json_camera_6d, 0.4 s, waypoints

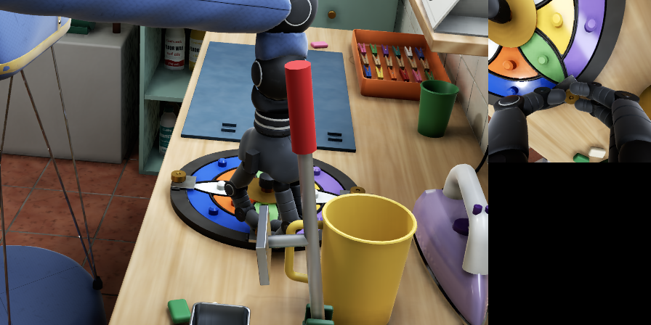R 30 108 1229, -8 88 46, 71 38 -60, 9, tips 0 -17 158, 15 9 158, -15 19 160. Base. Camera 1522, 7 -89 -46
{"arm": {"position": [0.030, 0.108, 1.229], "rotation": [0.701, -0.283, 0.654, 0.709, 0.375, -0.597], "gripper": 0.009, "thumb": [0.000, -0.017, 0.158], "index": [0.015, 0.009, 0.158], "middle": [-0.015, 0.019, 0.160]}, "base": [0.000, 0.000, 0.000]}

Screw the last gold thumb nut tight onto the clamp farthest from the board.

{"arm": {"position": [0.028, 0.109, 1.225], "rotation": [0.706, -0.283, 0.649, 0.704, 0.376, -0.602], "gripper": 0.018, "thumb": [0.000, -0.023, 0.158], "index": [0.015, 0.013, 0.158], "middle": [-0.015, 0.024, 0.161]}, "base": [0.000, 0.000, 0.000]}
